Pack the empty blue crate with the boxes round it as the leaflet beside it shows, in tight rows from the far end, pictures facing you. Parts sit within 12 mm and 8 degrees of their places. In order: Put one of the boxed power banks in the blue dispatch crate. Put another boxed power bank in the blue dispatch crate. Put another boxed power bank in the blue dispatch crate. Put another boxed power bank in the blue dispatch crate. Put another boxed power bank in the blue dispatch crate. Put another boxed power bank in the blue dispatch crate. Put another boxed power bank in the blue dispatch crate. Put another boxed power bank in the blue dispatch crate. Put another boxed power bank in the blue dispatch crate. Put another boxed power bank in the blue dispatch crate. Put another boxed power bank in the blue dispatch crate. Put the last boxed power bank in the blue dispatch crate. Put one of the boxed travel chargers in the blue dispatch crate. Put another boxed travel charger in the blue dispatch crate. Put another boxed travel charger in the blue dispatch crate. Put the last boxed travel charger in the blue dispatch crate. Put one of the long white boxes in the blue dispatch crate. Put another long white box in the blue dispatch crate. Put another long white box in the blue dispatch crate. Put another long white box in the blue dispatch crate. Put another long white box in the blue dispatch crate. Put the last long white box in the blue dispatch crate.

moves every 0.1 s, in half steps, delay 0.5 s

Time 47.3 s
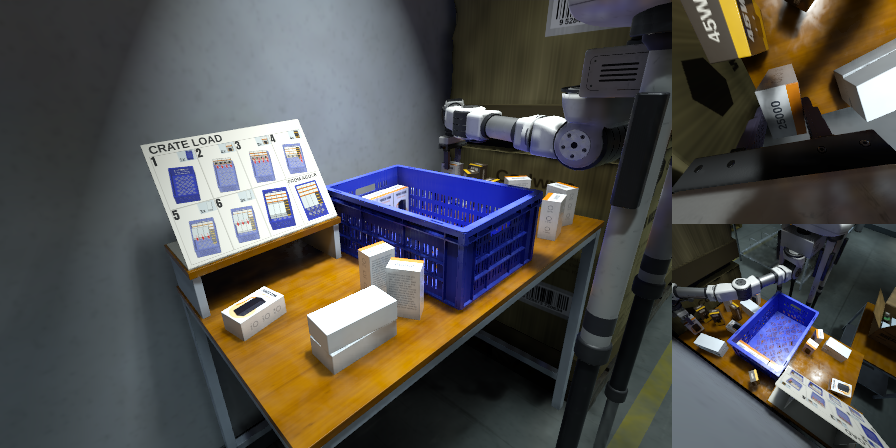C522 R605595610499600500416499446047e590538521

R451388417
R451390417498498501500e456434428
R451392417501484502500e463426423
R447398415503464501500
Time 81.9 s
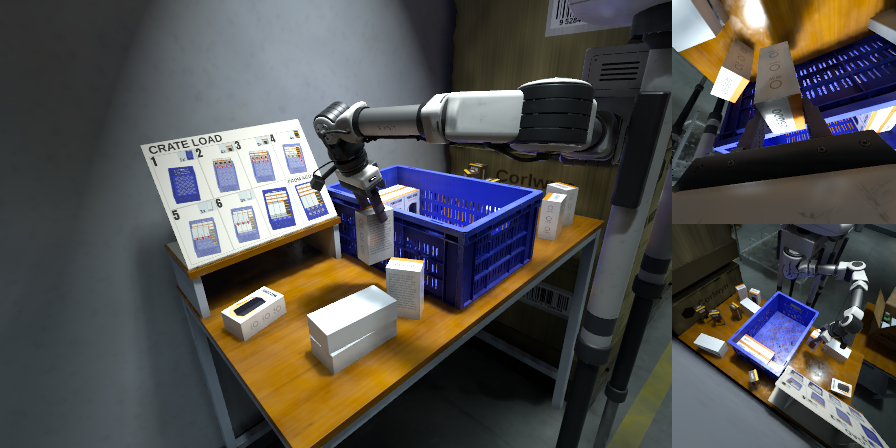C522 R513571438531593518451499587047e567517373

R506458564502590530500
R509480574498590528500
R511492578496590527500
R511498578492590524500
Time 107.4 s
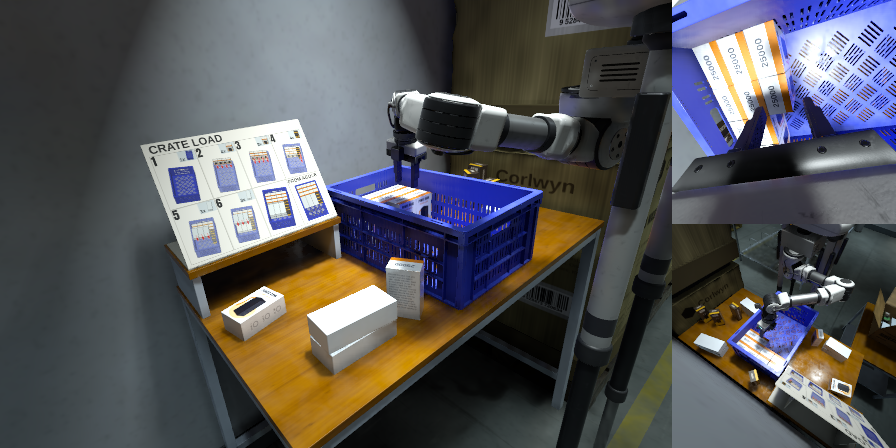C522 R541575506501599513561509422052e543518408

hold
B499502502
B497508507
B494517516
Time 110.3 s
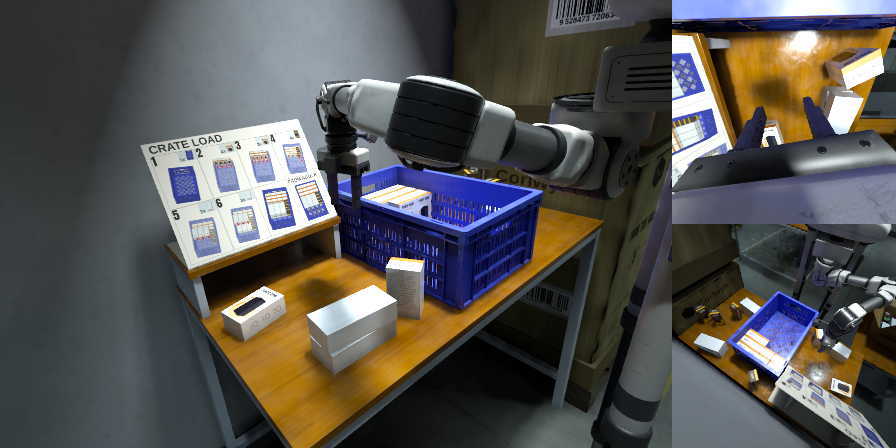C522 R494570442498600502578503437052e524512354

R394578464487502509500
R402574467488502508500
R428568474492500506500
R457558482
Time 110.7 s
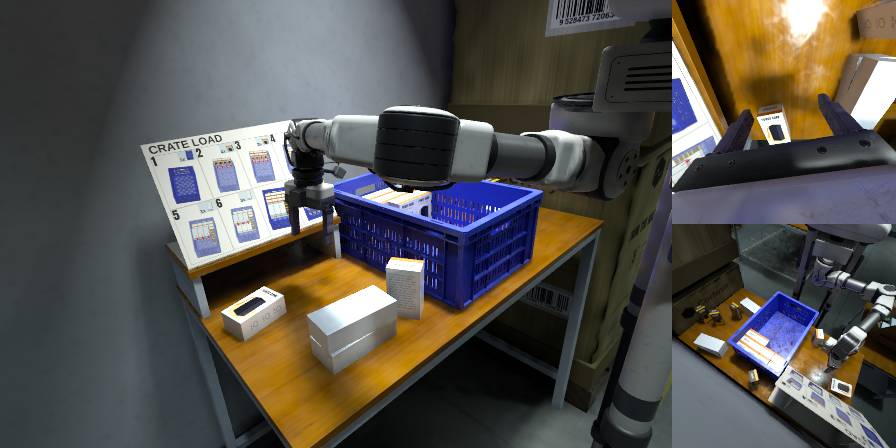C522 R472586434493600493577501437092e520520358

R480536492
R494516496499500503500
hold
R500500500
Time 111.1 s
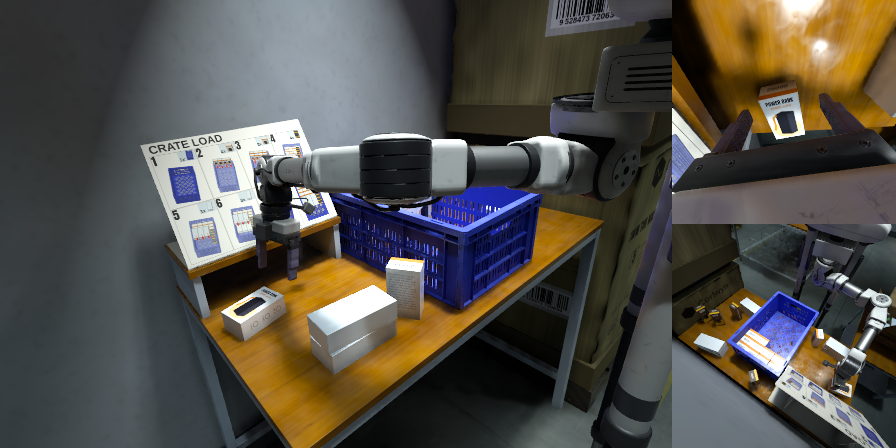C522 R452602427488598484577499436094e515528366

hold
hold
R500500500
R500504500
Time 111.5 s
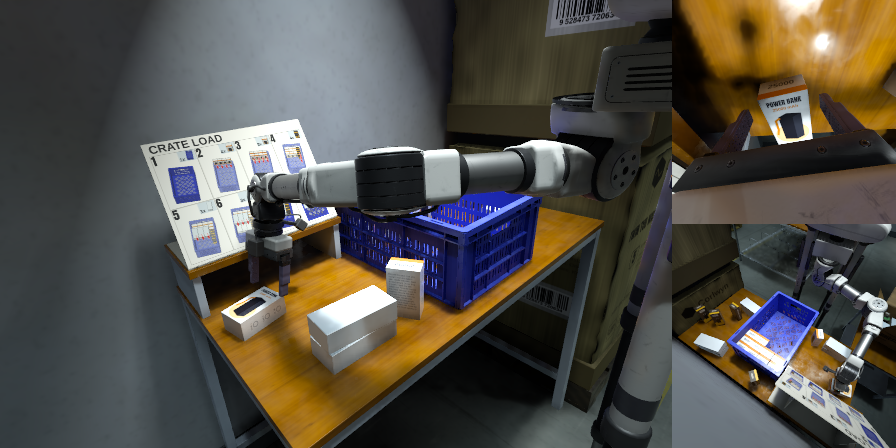C522 R448609426487598483577499436094e513533368

R498524496
R496546493
R493556490
R494552492
R495532496
hold
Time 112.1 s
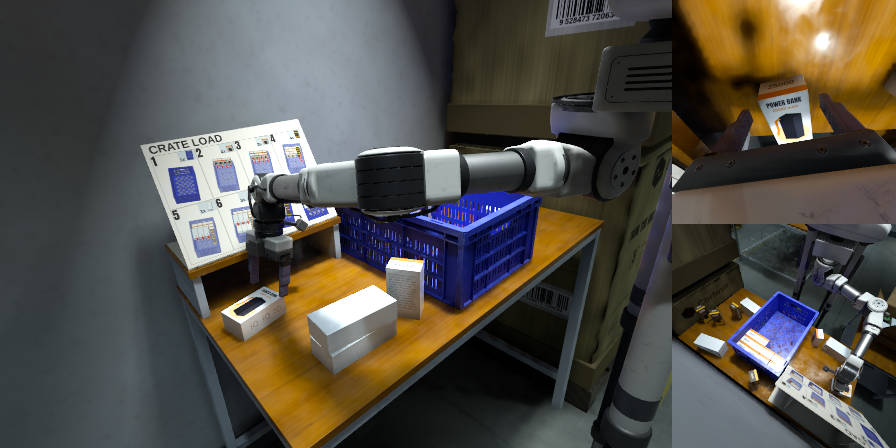C522 R448610426487598483577500436094e513533368

hold
R500500500500502500476
hold
hold
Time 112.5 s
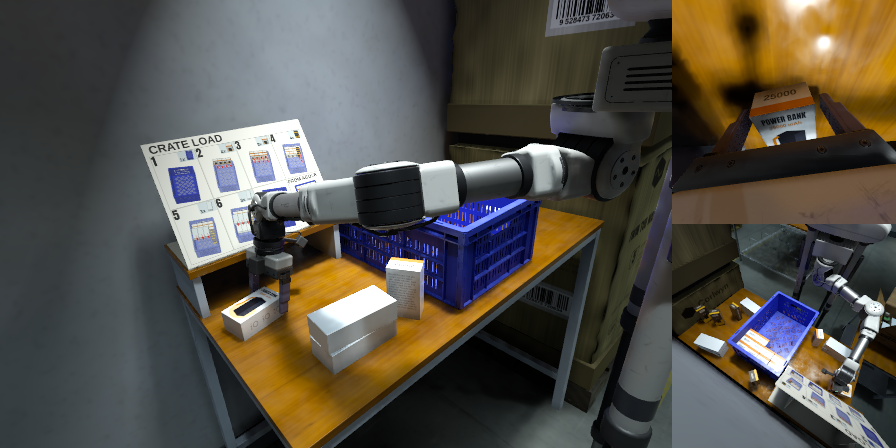C522 R447620424487598483577499436094e513538369

hold
hold
hold
R500496500502500499497
R499478498507500496500
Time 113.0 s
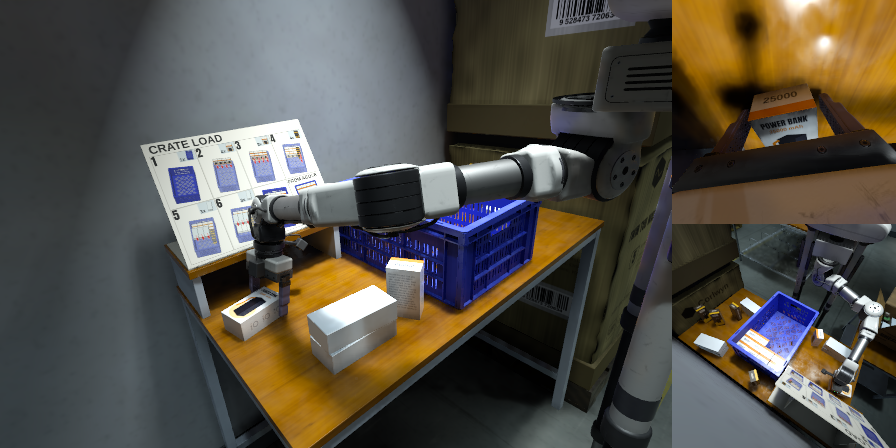C522 R447621424487598483577499436086e513539369

R498456496512500492500
R495442494514500488500
R495440496516500487500
R495442496514498488500
R495448496512500489500
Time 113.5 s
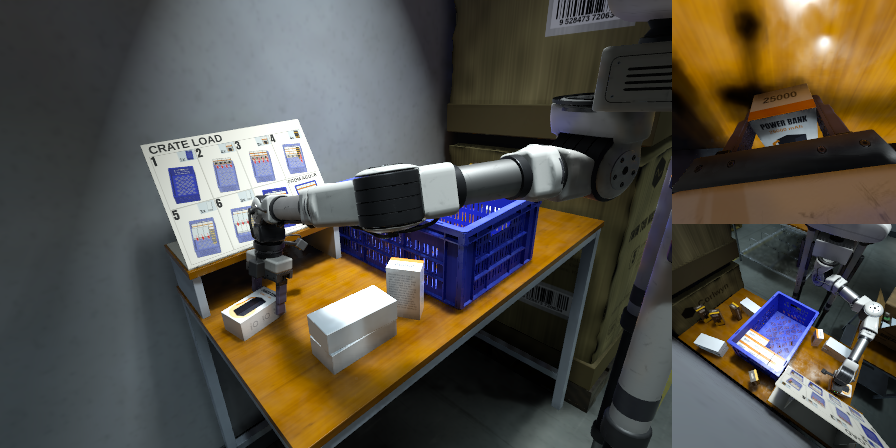C522 R447621424487598483577499436072e513539369

R498466496508500494500
hold
hold
R500498500500500500493
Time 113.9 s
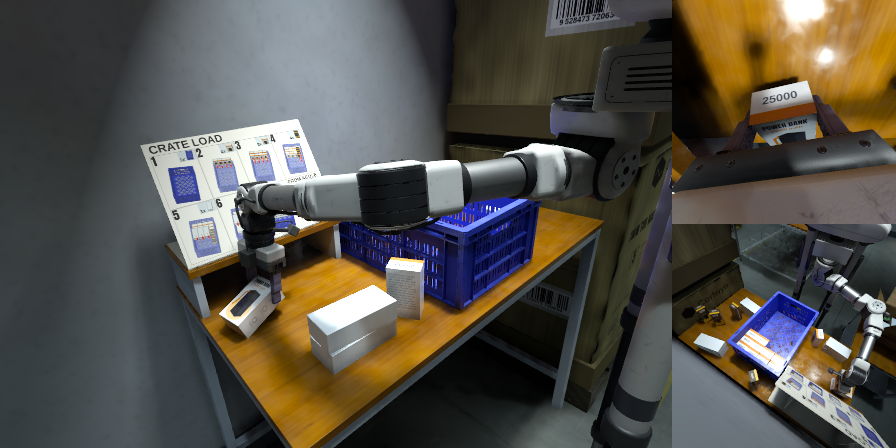C522 R446611423495600493577500436072e514537366

hold
hold
R500498500498500501504
hold
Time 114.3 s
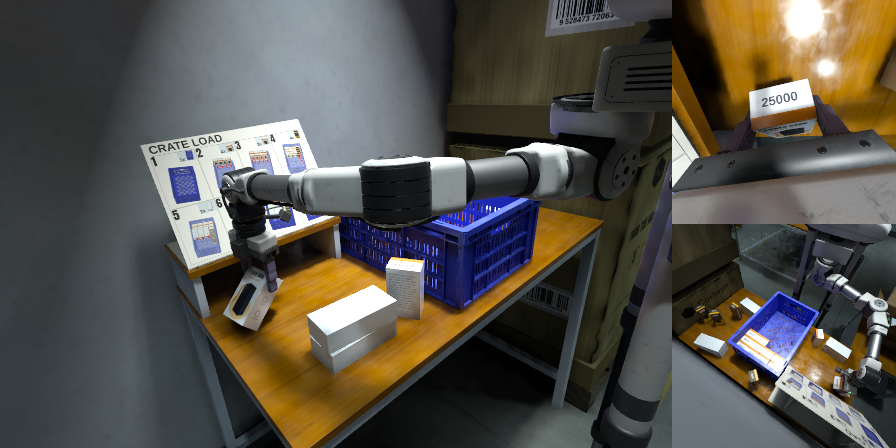C522 R445604422500600500577500436072e514535365

R500492500
R500486500
R500474500
R500470500
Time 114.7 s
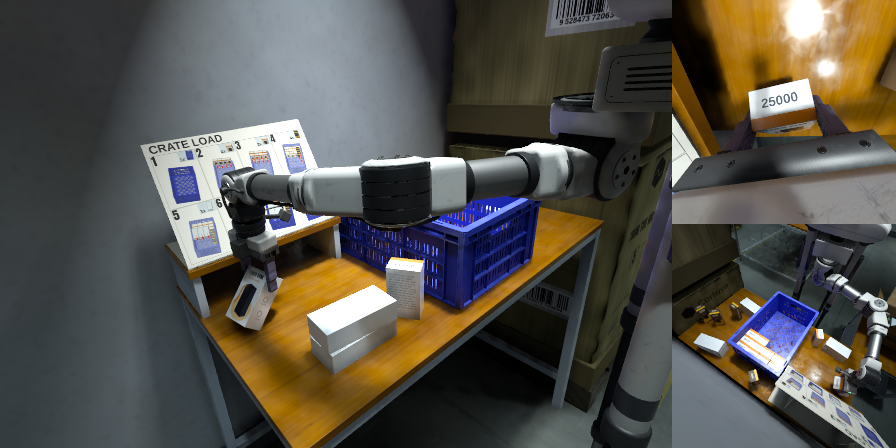C522 R445604422500600500577500436071e514535365

R500470500
R500482500
R500490500
hold
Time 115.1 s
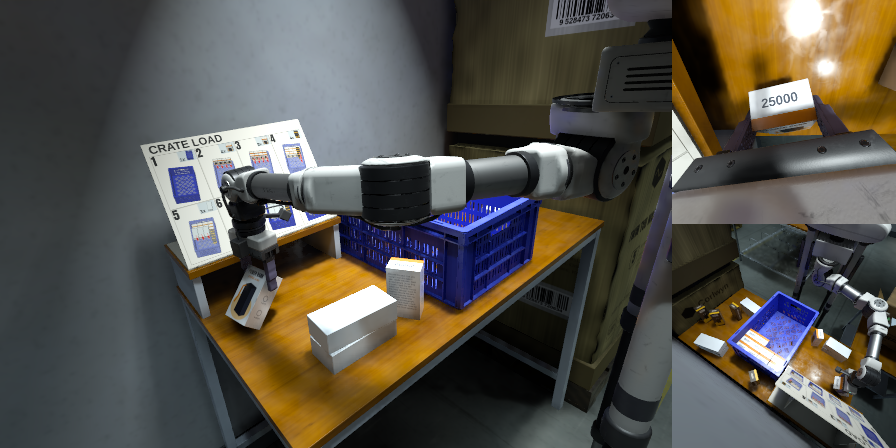C522 R445603422500600499577500436071e514535365

hold
hold
hold
R504472503
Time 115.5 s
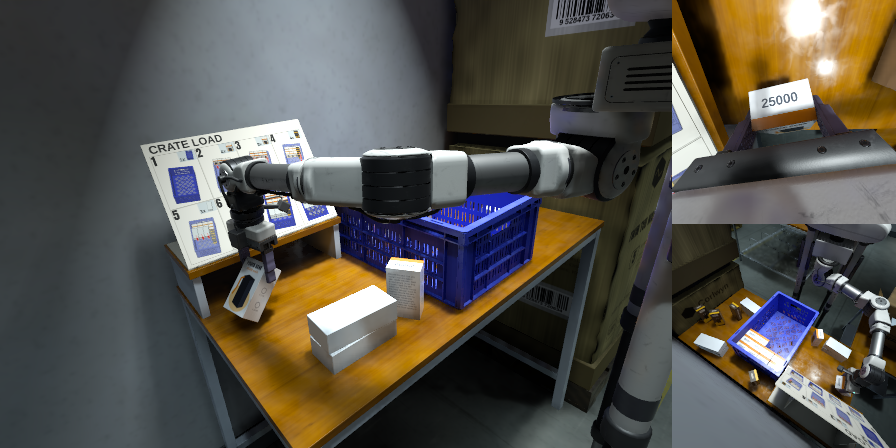C522 R445598422500600499577500436071e515532365

R511446508501498502500
R532422527505490504500
R554416544509480504500
R568408558514474506500
R570404563517470507500
R572402566519468506500
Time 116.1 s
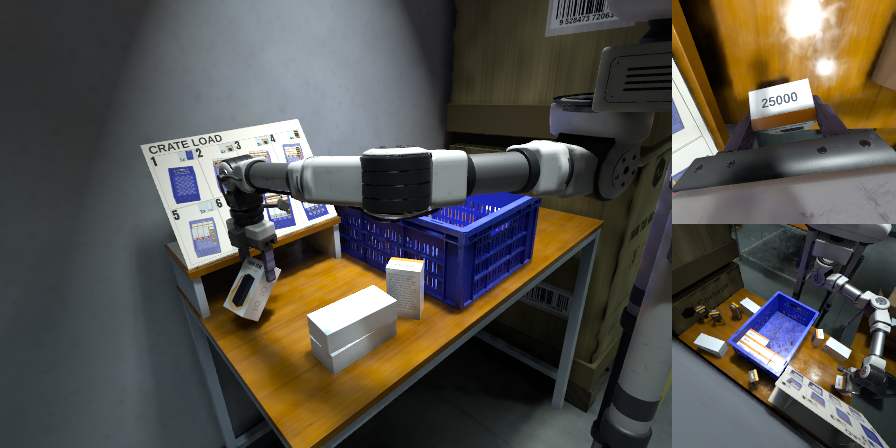C522 R445598422500600499577500436071e515531365

R572402566519466506500
R575404567521464505500
R576406569524464503500
R582416573526464502500e508488494
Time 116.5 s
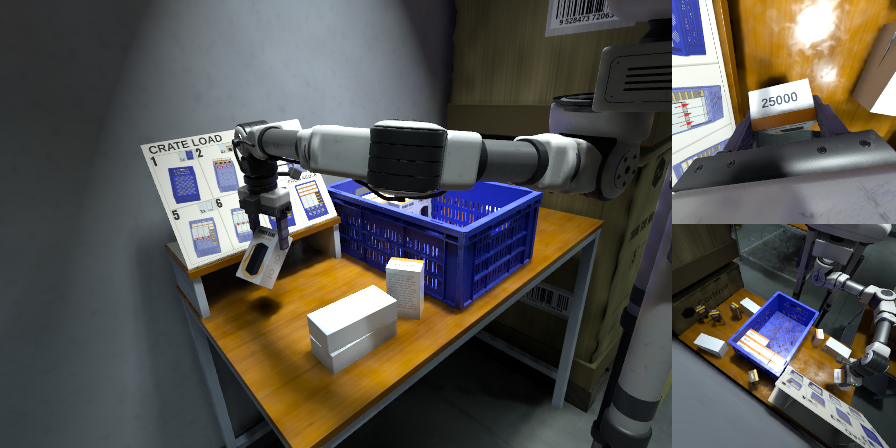C522 R455580431496600505584506446071e518522360

R585426578526462502500e502496499
R592440583527462500500e502486508
R596452586529464499500e493494517
R599468589530464498500e488500524
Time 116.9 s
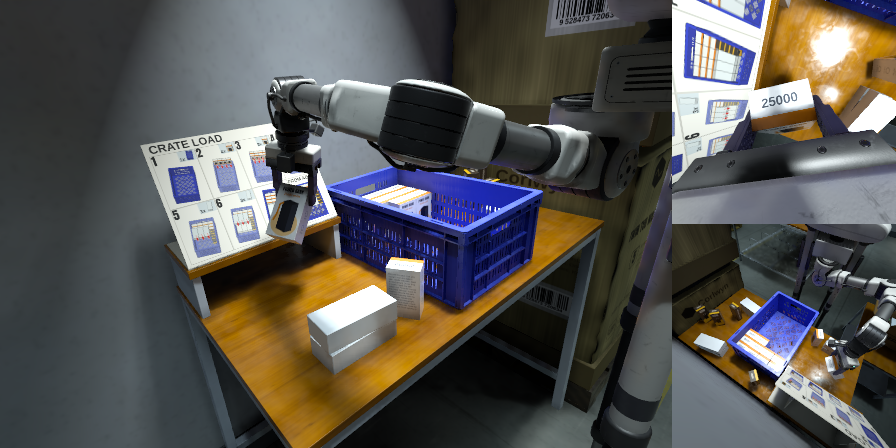C522 R468563443490598516593515466071e523512357

R599484589531464495500e481510532
R598506587530466493500e476514541
R595530584530466493500e475512544
R579562572530468493500
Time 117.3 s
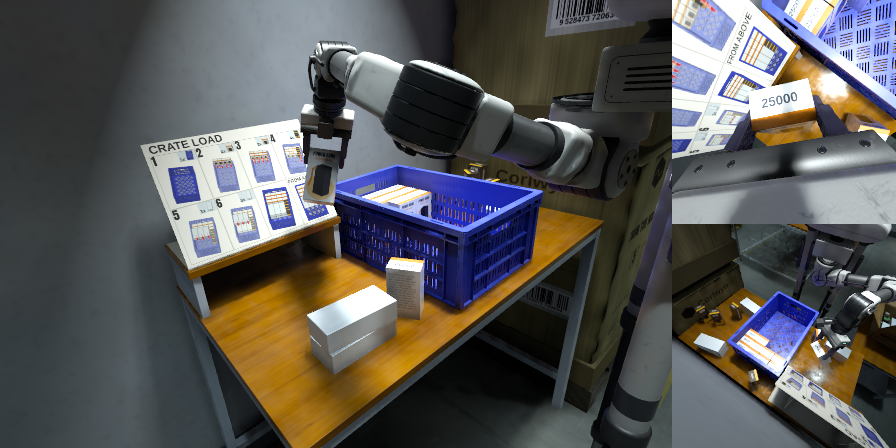C522 R487545460481593531598521499071e524508357

R561590554529470492500
R537614533529472490500
R518626518529474490500
R505632509527478491500
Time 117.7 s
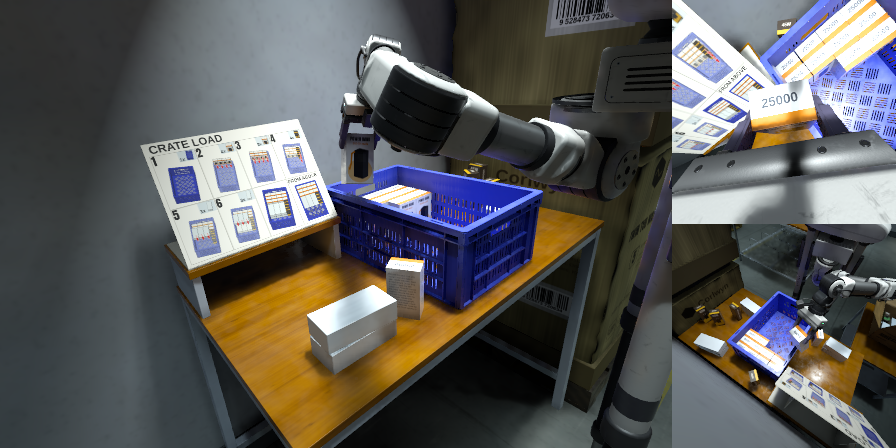C522 R508542479473585545595515528071e521510364

R499628503524480490500
R499614498519484493500
R498592496512488494500
R498558496507494496500
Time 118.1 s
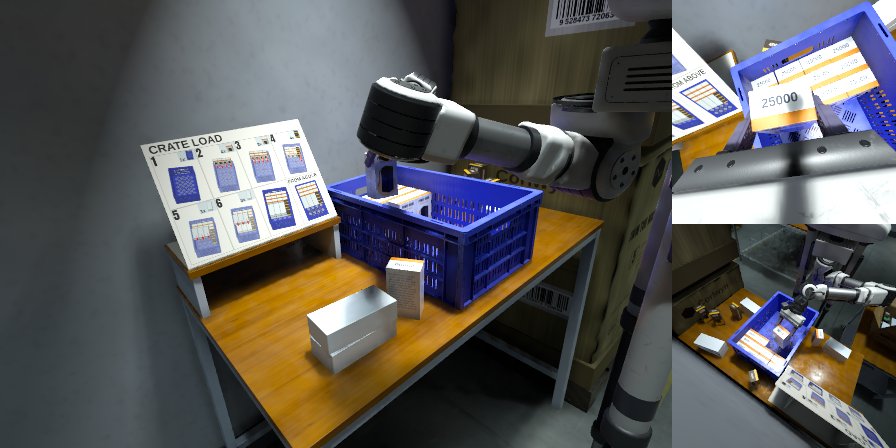C522 R521556490467577555588504547071e516515371

R499526498
hold
hold
R499498498
